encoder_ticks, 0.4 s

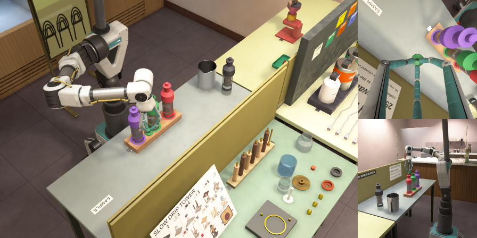R joints 122 49 -103 91 -75 96 116, 557 -224 239, 1 -1 -100, -25 97 -1, 12, tips 0 -13 199, 10 6 199, -11 6 199. Torso joints 266. Base. Camera 1442 -987 1546, -46 50 -73, 75 67 -1
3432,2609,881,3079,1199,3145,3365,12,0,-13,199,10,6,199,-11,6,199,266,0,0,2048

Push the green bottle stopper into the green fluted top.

3482,2548,929,3170,1278,3177,3528,0,0,-7,197,5,2,197,-4,0,196,266,0,0,2048
